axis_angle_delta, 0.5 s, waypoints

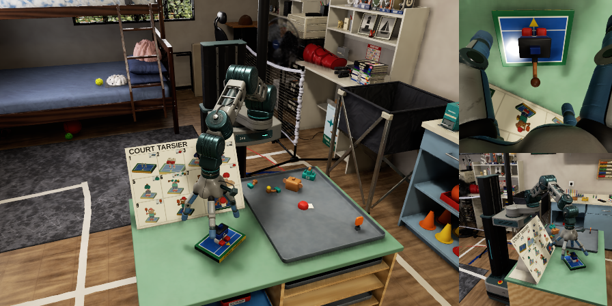R 582 -280 106, 1 -4 -100, -19 -98 4, 158, tips 0 -91 158, 120 0 142, 0 86 161, -118 0 143. Base. Camera 1481 -499 839, -84 27 -47, 31 95 0

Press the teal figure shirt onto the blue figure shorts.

position: -0.2 1.2 2.5; rotation: -0.26 -0.83 0.49 2.0; gripper: 14.1; thumb: 0.0 1.3 -0.1; index: 0.4 0.0 -0.3; middle: 0.0 -0.7 -0.3; ring: -0.6 0.0 -0.5
base: 0.0 0.0 0.0
